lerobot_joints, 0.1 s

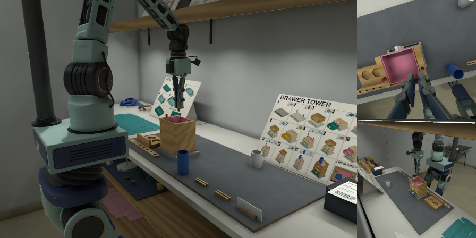R joints -40 15 -27 116 9 50 9, 423 116 243, 1 1 -100, 0 -100 -1, 9. Torso joints 404. Base. Camera -213 -849 466, 53 81 -24, 83 -55 -1
{"j1.pos": -39.9, "j2.pos": 14.8, "j3.pos": -26.7, "j4.pos": 116.4, "j5.pos": 8.8, "j6.pos": 50.2, "j7.pos": 8.6, "grip.pos": 6, "t1.pos": 404.1, "forward.pos": 0.0, "left.pos": 0.0, "turn_left.pos": 0.0}

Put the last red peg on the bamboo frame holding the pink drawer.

{"j1.pos": -37.7, "j2.pos": 16.2, "j3.pos": -26.8, "j4.pos": 117.2, "j5.pos": 9.4, "j6.pos": 48.2, "j7.pos": 5.9, "grip.pos": 0, "t1.pos": 404.1, "forward.pos": -0.2, "left.pos": 0.2, "turn_left.pos": 0.0}
